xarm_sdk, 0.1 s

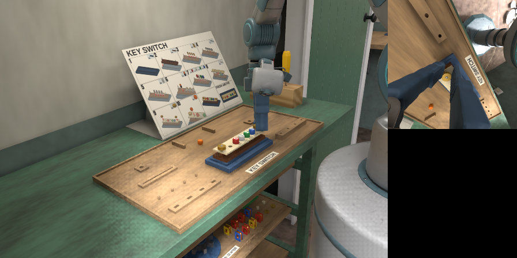R 471 -12 68, -15 8 -99, -89 43 17, 18. Camera -243 485 442, 85 -35 -40, -41 -91 -6
arm.set_servo_cartesian([471.3, -11.5, 67.7, 170.1, 0.0, -116.0])
arm.set_gripper_position(168)

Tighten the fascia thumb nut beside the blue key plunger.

arm.set_servo_cartesian([471.6, -6.9, 66.7, 170.0, 0.0, -133.4])
arm.set_gripper_position(73)
